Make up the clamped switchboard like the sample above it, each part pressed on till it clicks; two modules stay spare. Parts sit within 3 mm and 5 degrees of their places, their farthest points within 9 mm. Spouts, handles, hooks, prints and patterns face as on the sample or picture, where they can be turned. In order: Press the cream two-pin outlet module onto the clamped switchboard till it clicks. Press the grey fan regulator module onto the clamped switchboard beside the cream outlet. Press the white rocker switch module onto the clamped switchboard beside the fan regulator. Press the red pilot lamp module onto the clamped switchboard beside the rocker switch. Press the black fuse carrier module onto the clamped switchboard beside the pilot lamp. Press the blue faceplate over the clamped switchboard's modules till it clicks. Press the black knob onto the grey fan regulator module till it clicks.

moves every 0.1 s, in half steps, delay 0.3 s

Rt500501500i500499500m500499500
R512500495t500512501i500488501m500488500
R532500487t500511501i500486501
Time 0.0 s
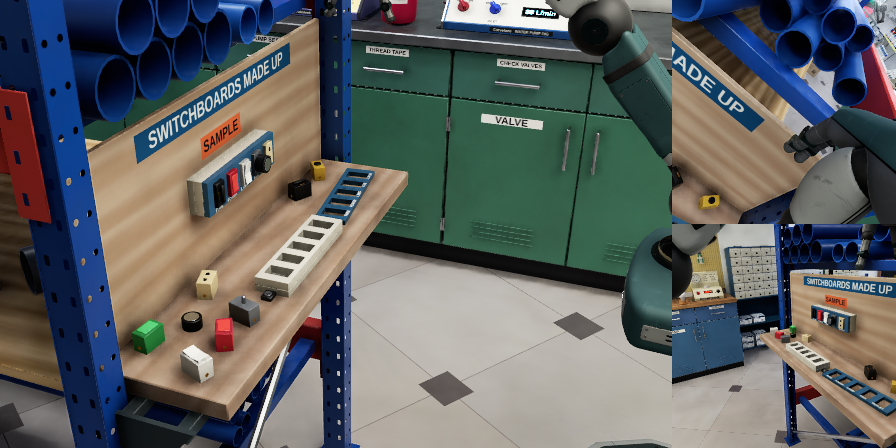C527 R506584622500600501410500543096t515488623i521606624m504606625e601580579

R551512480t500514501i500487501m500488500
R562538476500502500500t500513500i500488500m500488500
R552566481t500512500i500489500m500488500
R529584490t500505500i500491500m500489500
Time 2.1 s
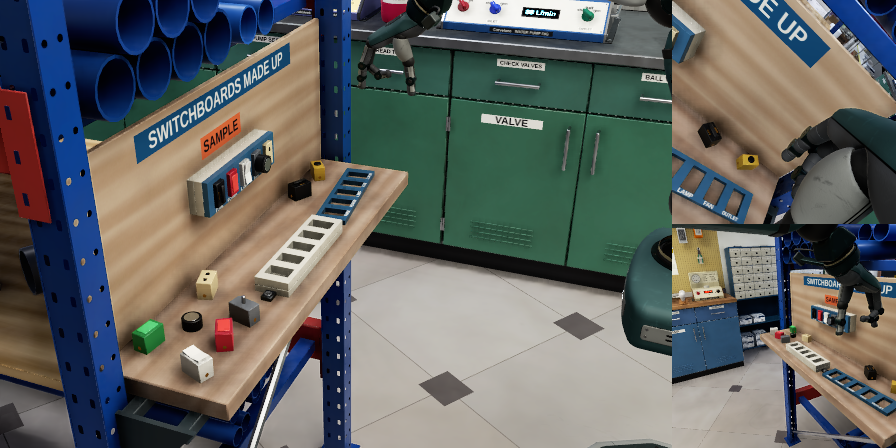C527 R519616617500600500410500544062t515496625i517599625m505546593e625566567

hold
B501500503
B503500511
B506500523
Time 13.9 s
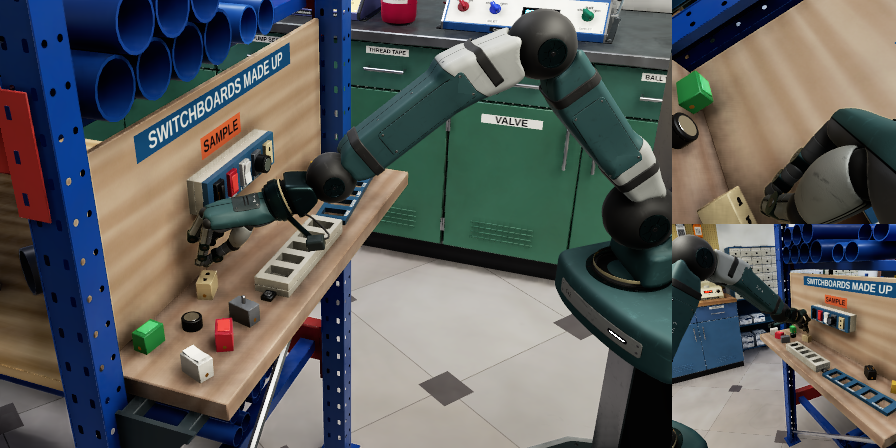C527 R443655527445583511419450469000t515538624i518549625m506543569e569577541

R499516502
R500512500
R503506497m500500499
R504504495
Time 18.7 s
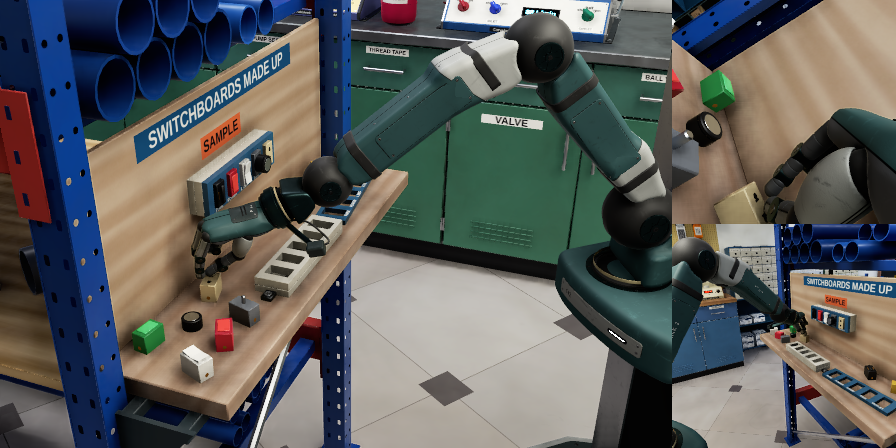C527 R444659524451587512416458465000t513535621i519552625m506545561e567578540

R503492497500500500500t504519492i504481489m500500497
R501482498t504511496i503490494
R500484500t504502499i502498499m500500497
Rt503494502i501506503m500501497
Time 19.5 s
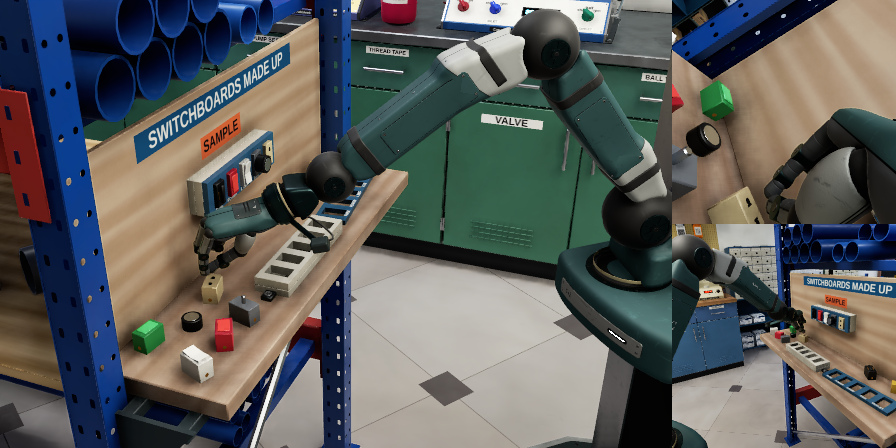C527 R446657522451587511417458465000t512537621i519549624m506545561e569577540

Rt504529487i505471482m500500501
Rt503520491i504480488m500501497
Rt504511496i504488494m500500497
Rt504502499i503496498m500500497
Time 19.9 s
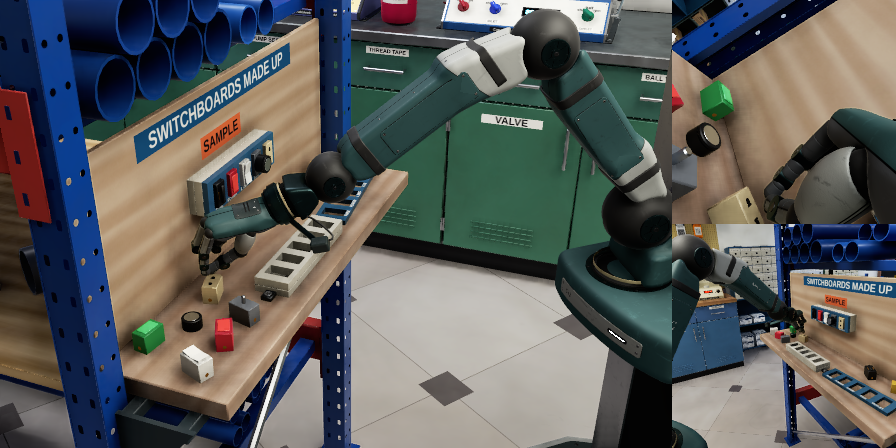C527 R446657522451587511416458465000t513539620i518546623m506544565e569577540

Rt503495501i502504502m500501497
R500498500499500502500t502492502i501507503m500501499
R503492503495502509500m500500502
R505488504490504515500t501504499i500495498m500499505
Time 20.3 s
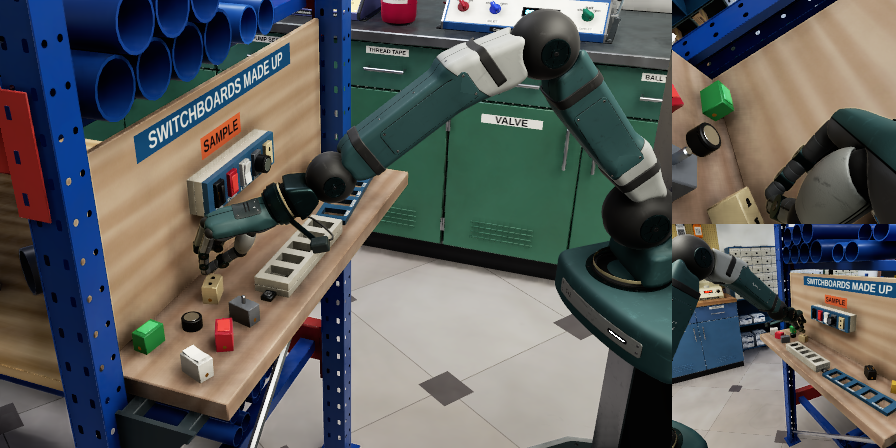C527 R446657522451587511416458465000t512538620i519547623m506545562e569577540

R506490508483506520500t503520493i503479489
R508496509479508525500t504530487i505471482m500500502
R509500508478508529500t504524489i506477485m500500499
R509504508478506529500t504516493i505485491m500500497
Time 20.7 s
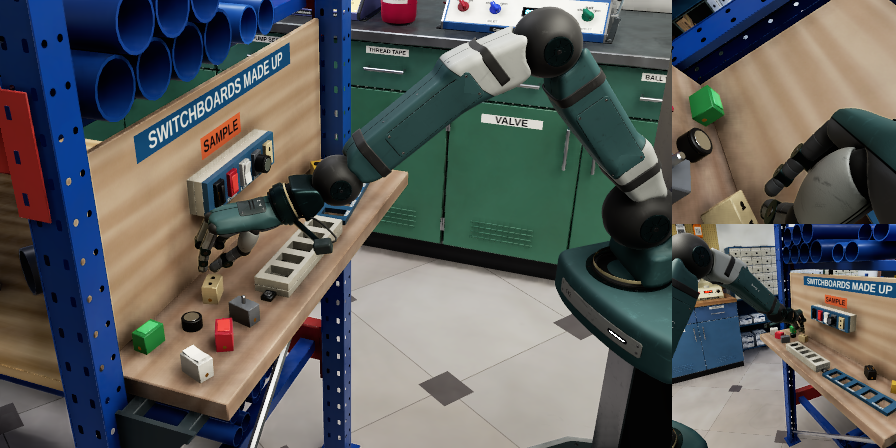C527 R446655522445583508419450469000t514535621i519548624m506545564e570576540

R508504509478506529500t504507497i503493496
R508504509478504529500t503498500i502501500m500500497
R509504508479502525500t502491502i500507503m500501497
R508504506485502518500m500501500
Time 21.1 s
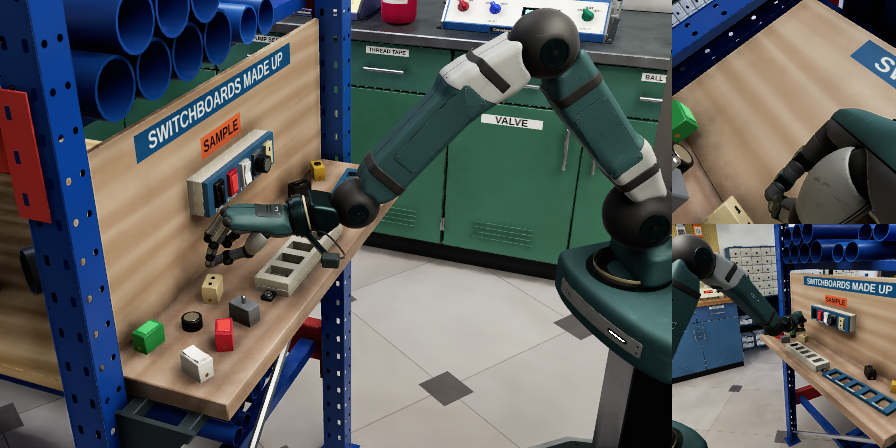C527 R447655524430571499430431483000t511540620i518546622m506545563e569577541

R503502505493500512500t501495502i498504502m500500504
Rt502512496i502487494m500499505
R500500500500500500500t504526489i505474485
Rt504528487i502474483m500499500
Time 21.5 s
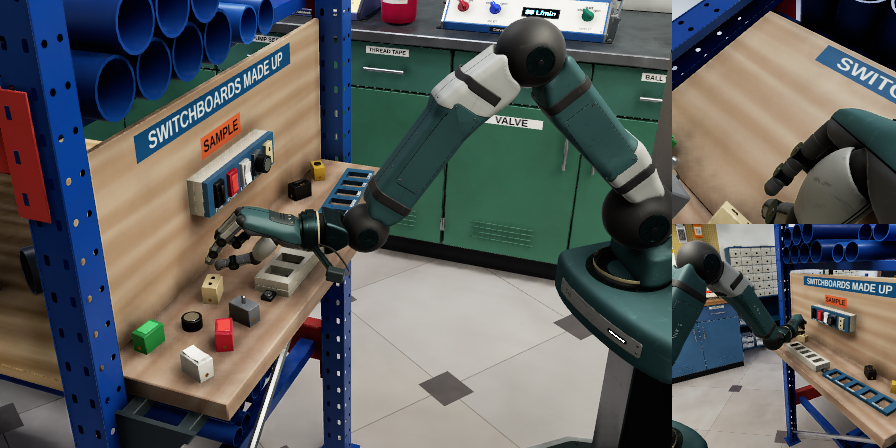C527 R449655525419558492442419494001t513533621i519552625m506545561e565580541

Rt504518493i501484491m500500497
Rt506508498i503491496
Rt504495503i501507505m500500497
Rt504488504i500513506m500501497
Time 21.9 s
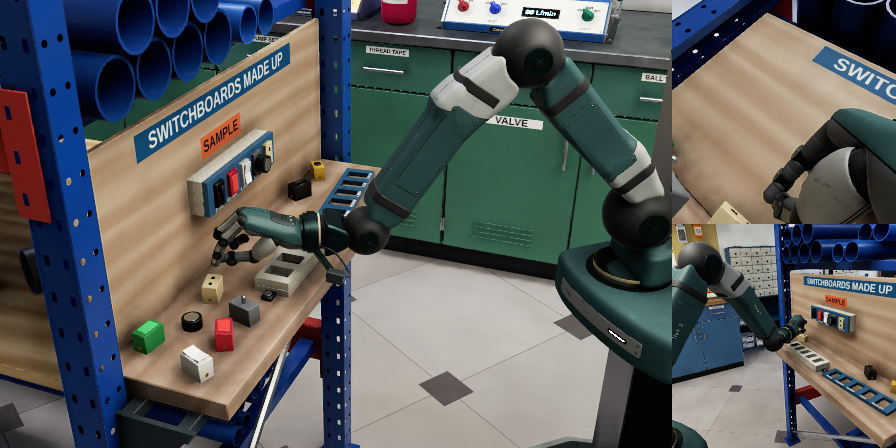C527 R449655525419557492443418494000t509546617i519538619m506544565e564580541

Rt504486505i501515507m500501499
Rt503488504m500500502
R493508502t503490503m500499505
R486520504t502503499i501496498m500499505
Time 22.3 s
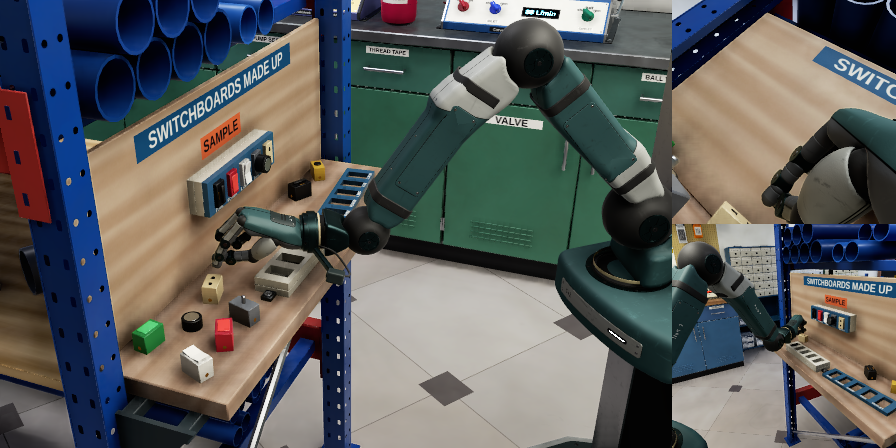C527 R449655525419557492443418494000t509543618i520541621m507545561e564580541

R486522504t503519493i502481490
R493516502500500500500t505530487i504471482m500500501
Rt505525488i506477485m500501498
R501502498t505516493i505485491m500500497
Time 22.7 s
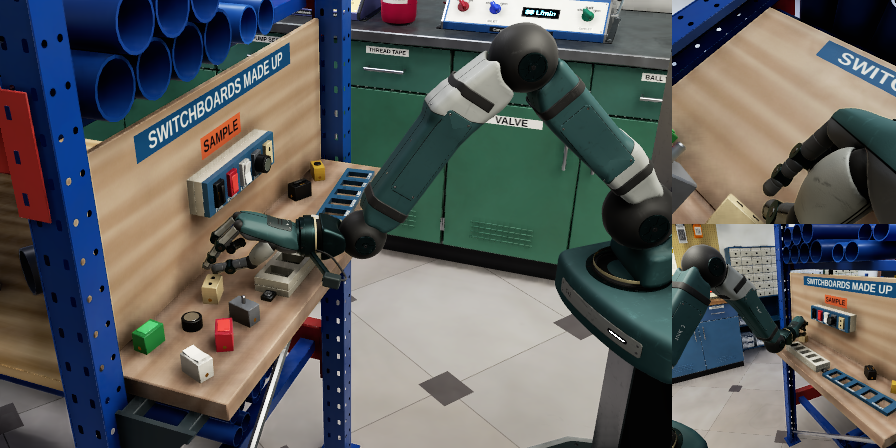C527 R447657526419558492443418494000t513536621i521548624m506544566e562582541

R501500496t505502500i502500501m500500497
R501500490500498500500t503491504i501512507m500500497
R502500488t502485506i500517509
R503500487500498500500t502486505i500514507m500501500
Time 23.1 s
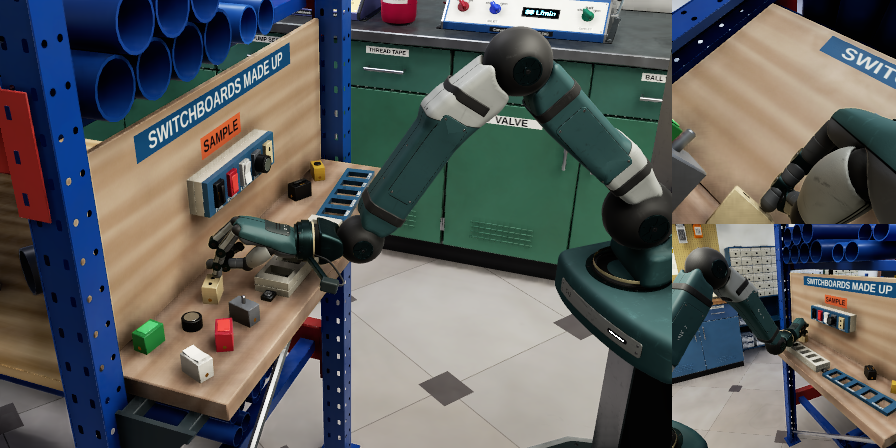C527 R447659526419558492443418494000t510549616i520534616m506544564e561583541

R503500487500498500500m500500503
R500500487500498500500t502502499i500495498m500499504
R502502488t503516494i503480490m500499504
R501502493t505527487i505471481m500500501
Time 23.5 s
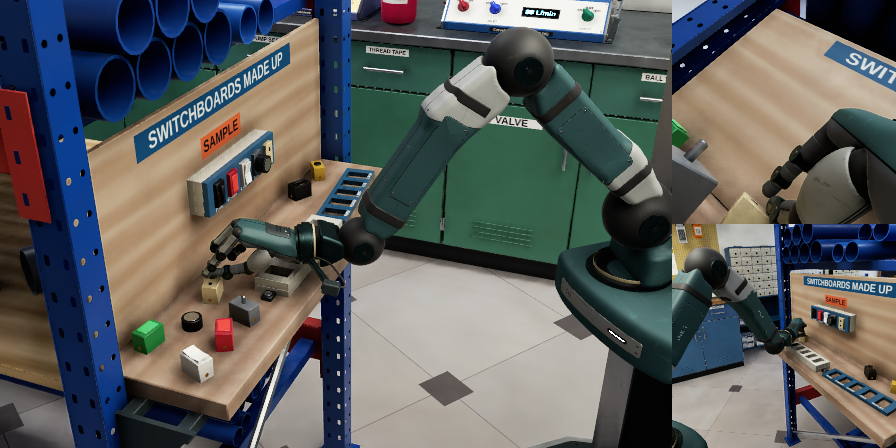C527 R447659523419557491443418493000t511537621i520550626m506545562e561583540

R501494496t504521490i505479486m500501498
R500484497500500500500t506512495i505489494m500500497
R501484498t504495503i501509505m500500497
R500490500t503488506i500516508m500500497
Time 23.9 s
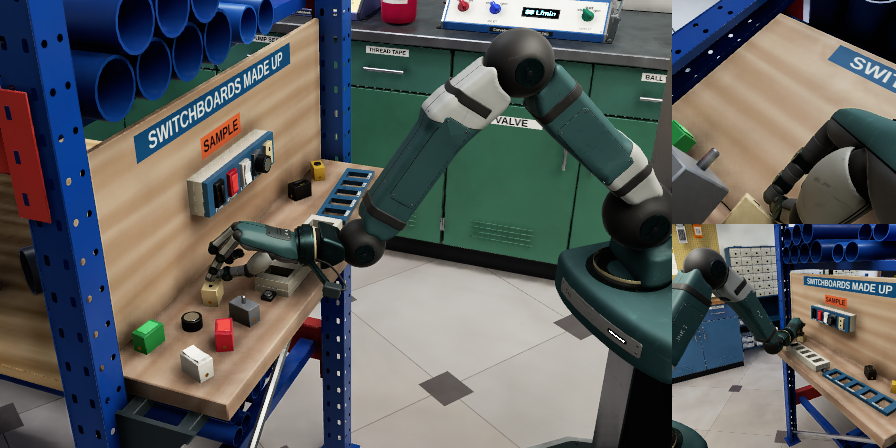C527 R447659521419558490443418492000t509545618i519537619m506544566e561583539

Rt502486506i500517508m500501498
Ri501515507m500500501
Rm500500504
Rt503497501i500502501m500499505
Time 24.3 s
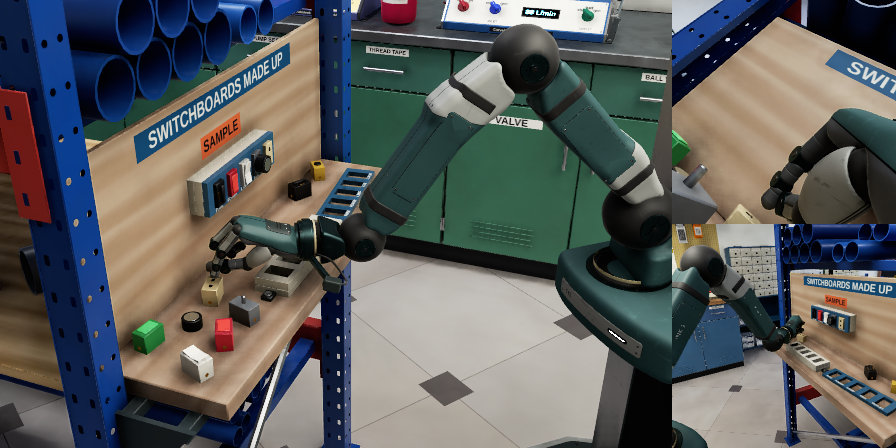C527 R447656521419558490443418492000t510545619i520539619m507544562e562582540

Rt503514495i500485493
Rt505526488i504474485m500500501
Rt504528486i507474483m500501498
Rt505521490i507481488m500500497
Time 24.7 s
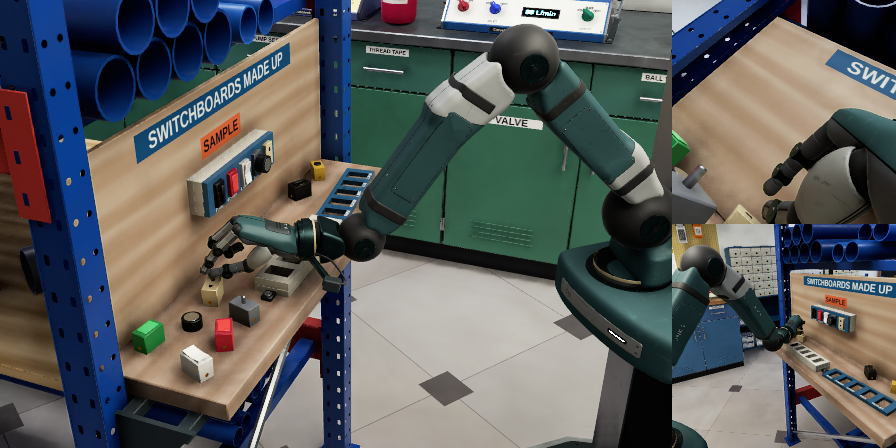C527 R447656521419558490443418492000t512535623i520550625m506544566e562582540

Rt505512495i505489494m500500497
Rt504494503i501509505m500500497
Rt503488505i500515508
Rt503486506i501516508m500501498
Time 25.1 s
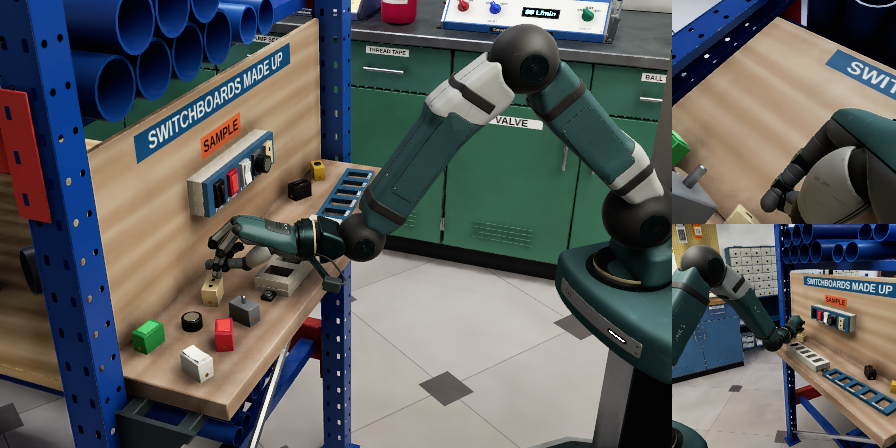C527 R447656521419558490443418492000t510549617i520533615m506544564e562582540

Rt502487505m500500502
Rt502490503m500500504
Rt502498501i500502501m500499505
Rt503514495i500485493
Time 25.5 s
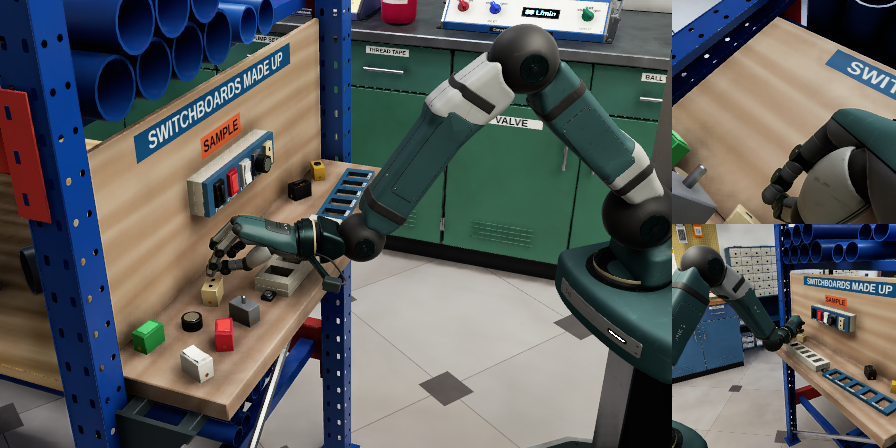C527 R447656521419558490443418492000t509541621i520544622m507545562e562582540

Rt505526489i504474485m500500501
Rt505527487i507474484m500500499
Rt505519492i506483490m500500497
Rt506512495i505490494
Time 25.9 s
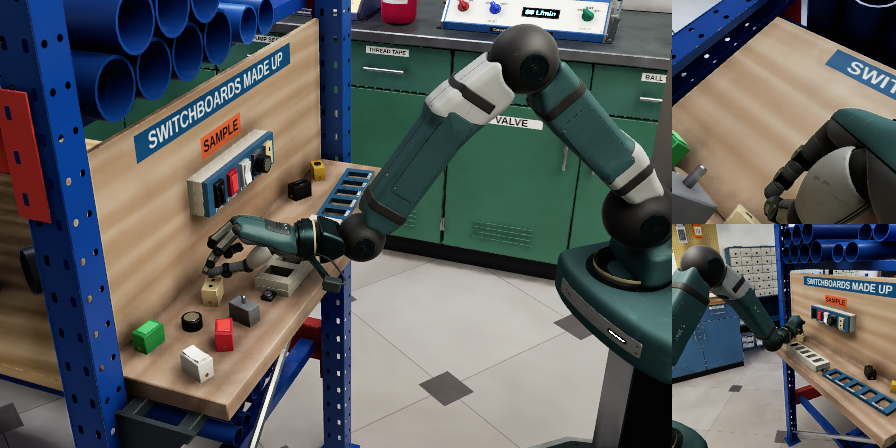C527 R447656521419558490443418492000t512538622i518546623m506544567e562582540

R501500498499500492500t503494502i501511505m500500501
R503498497498500480500t501475506i499535511m500500506
R503496497498500472500t499461506i498550510m500501508
R503494497497500466500t500462505i500548507m500500506
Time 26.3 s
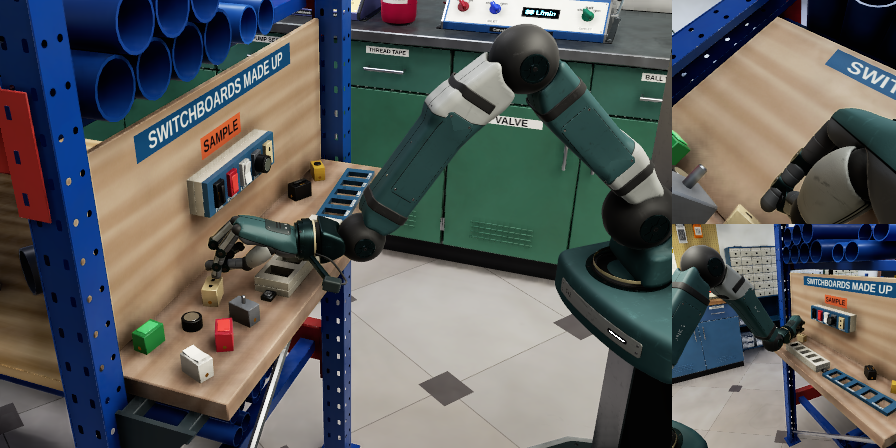C527 R447656521419558490442419492000t510548618i520534617m507544564e562582540

R501494496498500465500t503475501i499527500m500500505
R503502497500500463500t505478500i499510498
R498504496498502462500t506482500i498503499
R501496496498502465500t502496500i498500499
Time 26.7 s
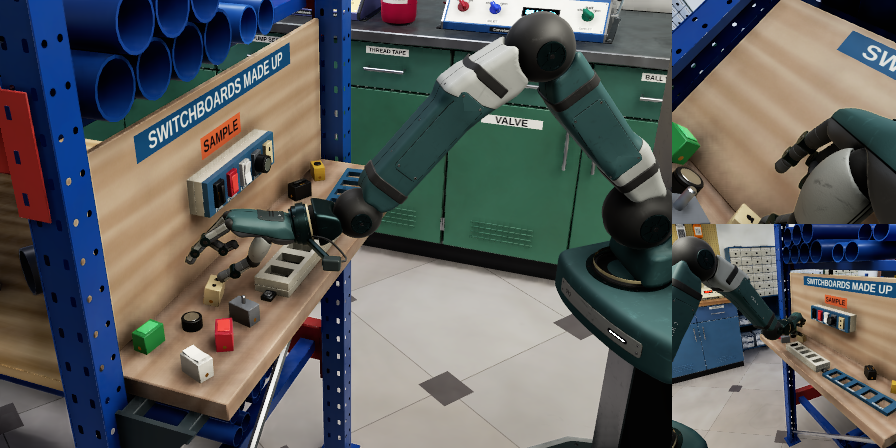C527 R448655520433573488427432494030t509519623i519584628m507544572e568578540

R504494495498502465500t500502500
R501498496498502465500t500505500
R500498497498504465500i499500500
R500498497498504465500
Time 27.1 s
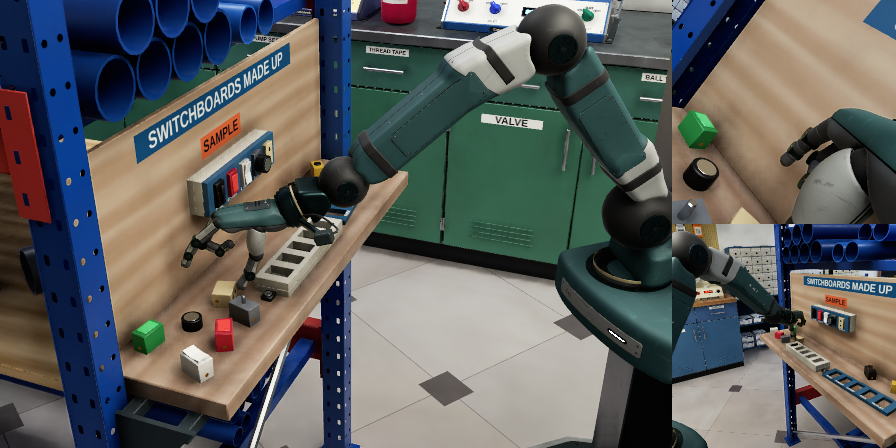C527 R449656519455588488411454495051t515501624i517589626m507544574e571575540

R501500496501504464500
R501500496501502464500i499499500
R503502497500504469500t500501501
R501506498499504476500
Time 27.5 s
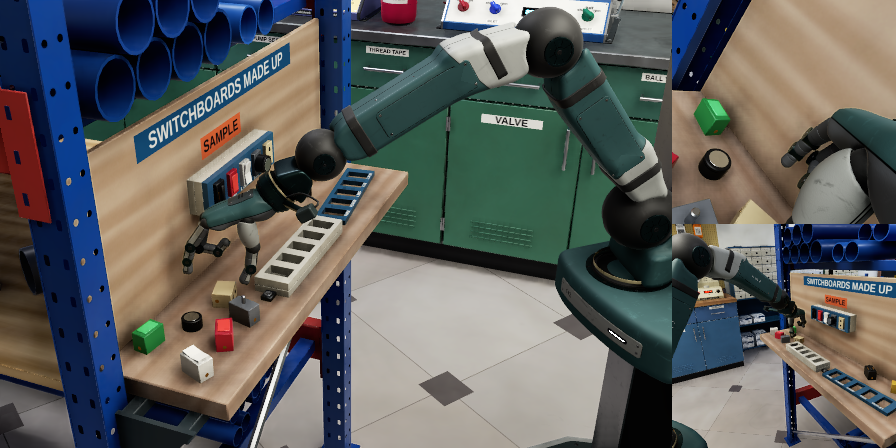C527 R450656518479597488402479498047t515504624i516589626m507544574e570576540

R501506498502502486500
hold
R500500500500500500500
hold
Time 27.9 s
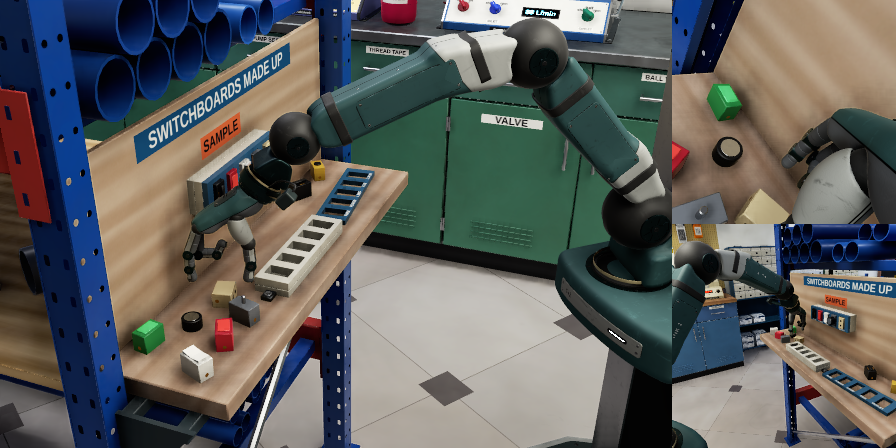C527 R451657518499599489400499501046t515505625i515588626m507544574e565580539

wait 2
R502500510497506500500t500509500i500492500
R504504517492514501500t500510500i500490500
R503514515492512501500t500509500i500490500
R502522510496508499500t500501500i500498500
